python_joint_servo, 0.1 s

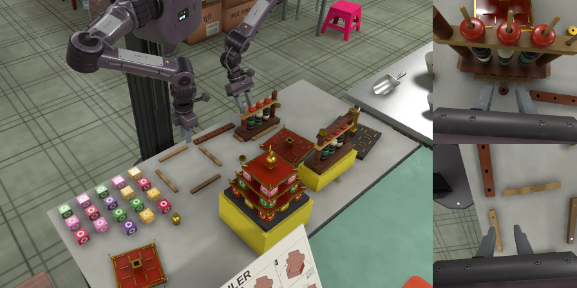R joints 102 80 -126 127 -69 -13 -111, 318 -318 907, -1 0 -100, 91 -41 -1, 31. L joints 84 15 -116 110 -54 -43 -23, 419 -27 883, 47 -17 -87, -35 -94 0, 38. Torso joints 793. Base. Camera 933 -1152 1812, -37 64 -67, 86 50 0
right.servo_j([1.772, 1.393, -2.200, 2.223, -1.202, -0.226, -1.943])
right.gripper.move(0.031)
left.servo_j([1.467, 0.257, -2.021, 1.917, -0.949, -0.746, -0.402])
left.gripper.move(0.038)
torso.move(0.793)
base.move(0.000, 0.000, 0.000)

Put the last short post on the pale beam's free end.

right.servo_j([1.773, 1.392, -2.200, 2.222, -1.202, -0.225, -1.943])
left.servo_j([1.459, 0.255, -2.030, 1.907, -0.931, -0.750, -0.416])
